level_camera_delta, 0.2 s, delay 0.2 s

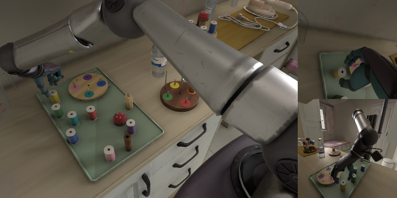R -348 536 566, 0 100 0, 4 0 100, 43, tips 15 18 124, 24 75 125, 6 76 125, -10 40 66, -21 39 60. Base. Camera 613, 1 72 69, 100 -2 0

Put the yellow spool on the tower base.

R501526500500500500478t500511500i500489500m500489500r500500500l500500499 B500500500
